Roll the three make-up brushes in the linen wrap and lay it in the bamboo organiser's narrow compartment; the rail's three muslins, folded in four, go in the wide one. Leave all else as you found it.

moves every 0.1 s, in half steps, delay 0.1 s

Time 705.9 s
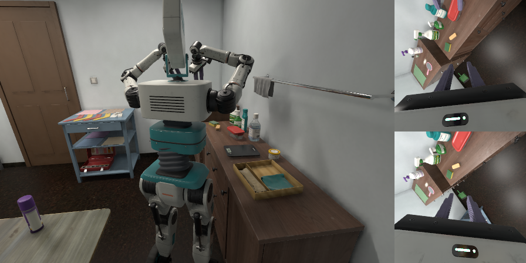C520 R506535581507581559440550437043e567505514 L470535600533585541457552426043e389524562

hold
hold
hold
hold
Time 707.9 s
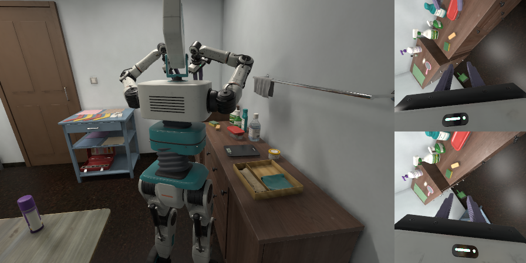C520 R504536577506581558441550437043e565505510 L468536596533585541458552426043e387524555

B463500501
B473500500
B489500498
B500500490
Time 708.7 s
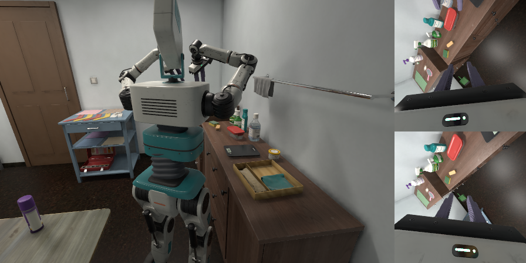C520 R513535561513581558434550444043e567505488 L480535584537585537450552431043e395524554

R502500498 B499500433
B500500433
B500500438
B500500447
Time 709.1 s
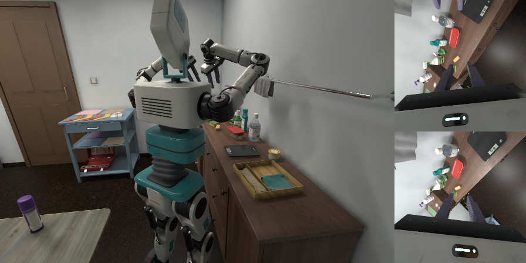C520 R536535549524581554424550459043e574505466 L508535578544585529437552443043e419524566

B500500459
R498500502 B500500474
B501500490
L496500502 B508500499
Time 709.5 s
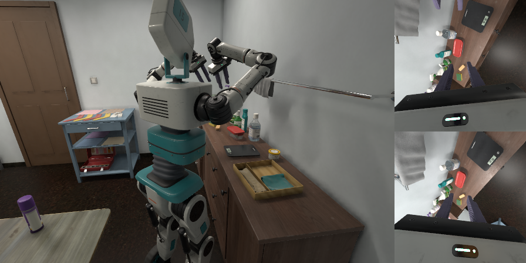C520 R545535542529581552421550465043e575505457 L519535574546585525432552449043e430524570

R498500502 B518500501
B523500500
R506504505 B516500500
B505500495
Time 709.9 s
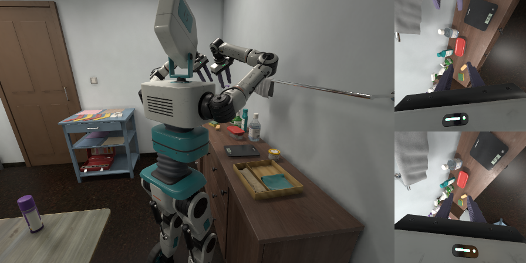C520 R550536550528581551421550465043e580505463 L525536581546585525432552448043e434524576

B499500484
B499500468
L506502501 B500500454
R508504501 L508504501 B500500443
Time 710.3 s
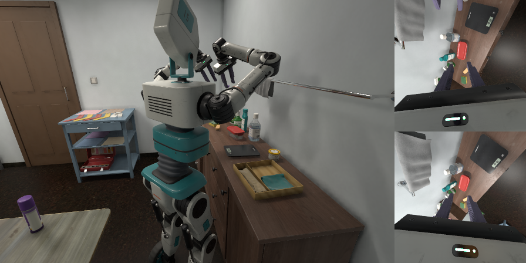C520 R557535542533581549418550472043e581505454 L535535575549585521428552455043e445524579

B500500436
L498496496 B500500432
B500500433
B500500438
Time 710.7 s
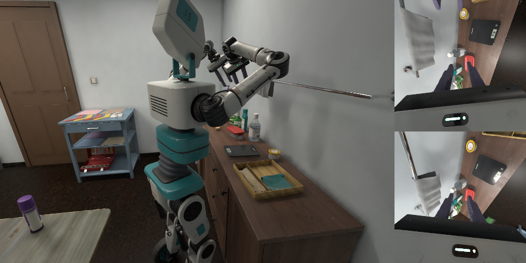C520 R574536522542581541414550490043e579505431 L559535559552585510420552471043e472524582

B500500446
B500500457
L498500502 B500500472
B500500487
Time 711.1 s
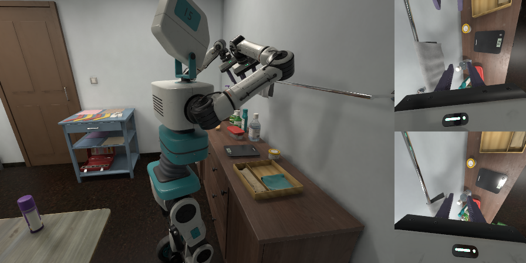C520 R583536507547581535414550502043e575505417 L573535546552585503417552482043e490524580

R498500504 L498500504
hold
hold
hold
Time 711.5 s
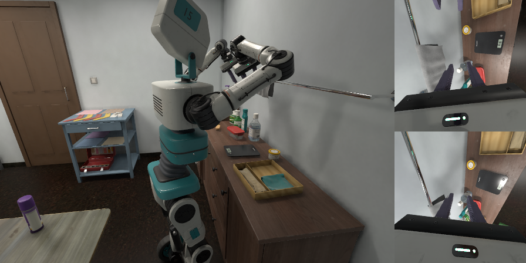C520 R583536507548581535414550502043e575505417 L573535547553585503417552482043e490524581

R507486509500496500500 L509486509502500500500
R516472520500492500500 L518470520504502500500
R523464527502490498500 L527460529504504502500
R529460531502488498500 L534458536504504502500
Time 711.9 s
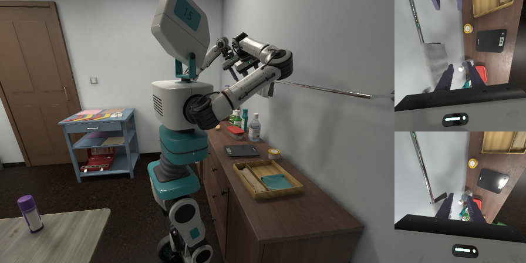C520 R586530511546581537414551498043e574504419 L577530550552585504416552485043e493520578

R534462536502486498500 L540460539506502501500
R538466538502486498500 L542464543508502501500
R542474541504490498500 L545474545506502501500
R543482543504492500500 L549484546506500501500
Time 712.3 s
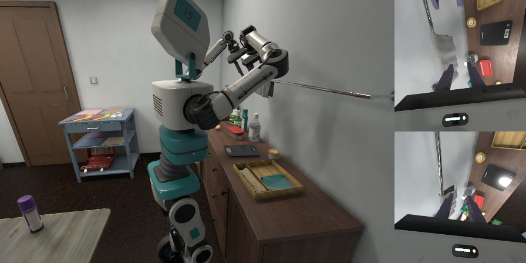C520 R594523519543580543414551490043e572503424 L586522560550586506415551488043e499515572

R545488543504494500500 L553488546506498501500
R546490541 L555490546506498501500
R546492539504498500500 L555492544
R544494539506498501500 L552496542504498498500
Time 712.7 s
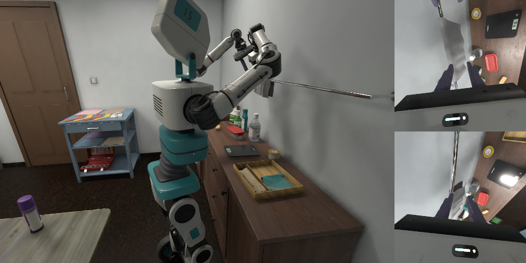C520 R605521529540580546414550488043e568504433 L598520570549587509414549489043e507509563

R535498530 L541498533504496498500
R524498521 L528498521
R511498511502500498500 L513498511
hold
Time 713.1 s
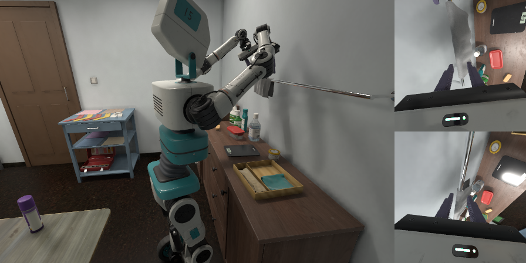C520 R610520534540579547414550489043e565505439 L604520575549587510414550489043e512506556

L502498500502500500500
hold
hold
R506508503500500500497 L506508503500500500497
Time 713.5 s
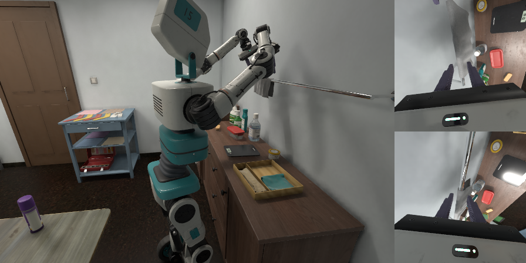C520 R610520533540578548414550489043e566505439 L604520575549587511414550489043e513506555

R511516507500500500495 L511516505500500500495
R515522512 L518524504
R517524514 L522528502
R516526516500500500497 L520530504
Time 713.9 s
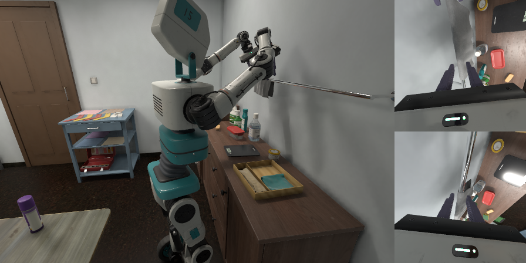C520 R613525536540578548414550489038e566507440 L608524576549587511414550489038e515508554

R514526516500500500496 L517528506500500500496
R511520513 L513522506
R507512507 L508514501
R504506502
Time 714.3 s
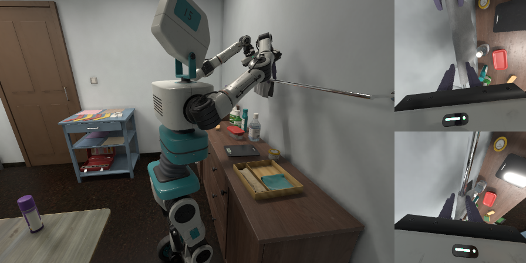C520 R616529538540579547414550489034e566509443 L611529576548587511414549489034e516510554

L500502500
hold
R500500500500500500466 L500500500500500500466
R500500500 L500500500
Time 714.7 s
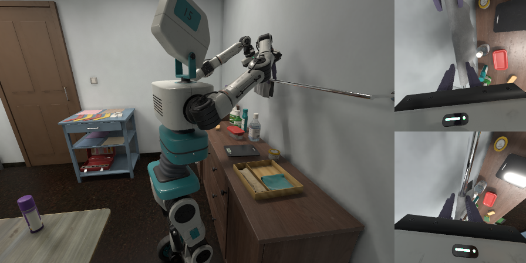C520 R616530538540578548414550489034e566510443 L611530576549587511414550489034e516511554

hold
hold
L502498500500500498500
hold
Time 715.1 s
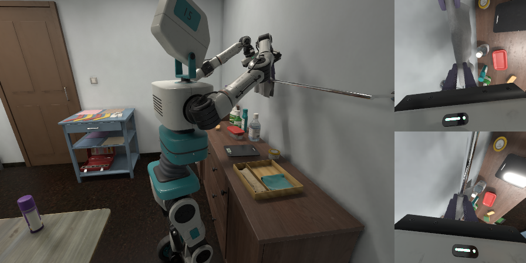C520 R615530538540579547414550489018e566510443 L611530576549587511414550489018e516511555

hold
hold
hold
hold
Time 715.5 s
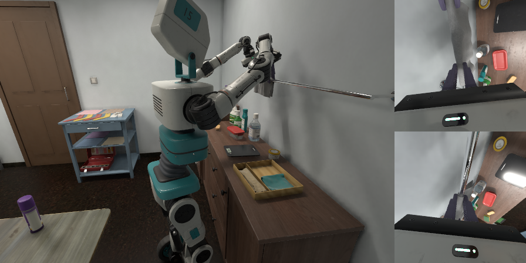C520 R615530538539579547414550489018e566510443 L611530576549587511414550489018e516511555

hold
R502496500 L502498500
R502494498 L500496500
R500494498 L500494500
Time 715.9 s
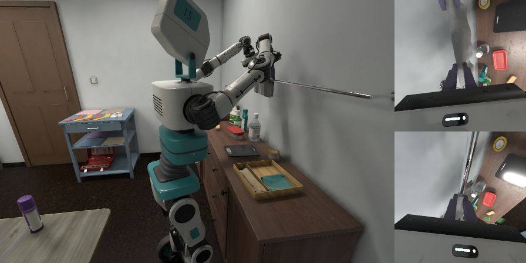C520 R615530538539579547414550489018e566510443 L611530576549587511414550489018e516511555

R500492496 L500492500
R500490496 L498492500
R498490496 L498490500
R499488494 L498490498
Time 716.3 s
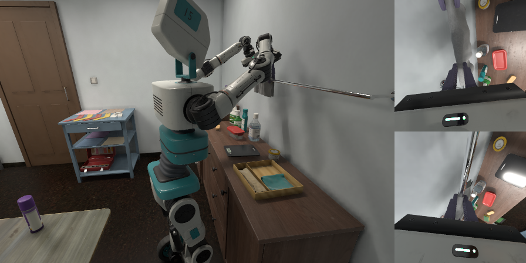C520 R615530538539579547414549489018e566509443 L610529577548587511414549489018e516511555

R499486494 L496488498
R497486494 L496486498
R497484492 L496486498
R497484492 L494486497
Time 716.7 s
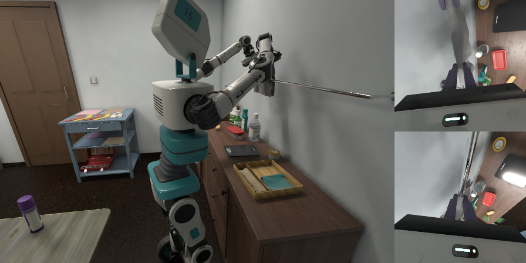C520 R615529538539579547414549489018e566509442 L610529577548587511414549489018e516510555

R497486492 L494484497
R499486492
R499488492 L496486496
R497486492 L494486495
